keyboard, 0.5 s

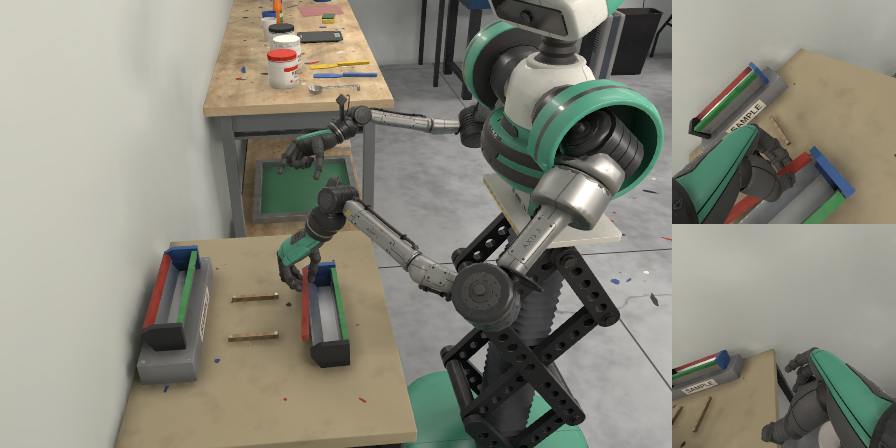R -104 672 1268, -27 56 -78, -94 1 34, 57, tips 14 -2 125, 15 95 126, 6 44 74, -10 40 66, -22 39 59. L -78 751 947, 14 99 3, 99 -14 -7, 6, tips 15 -34 124, 21 -56 126, 4 -55 125, -13 -53 122, -28 -52 110. Base. Camera 813, -1 55 84, 100 2 0

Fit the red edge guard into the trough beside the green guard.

L> a3 f7 q1 l5 x6
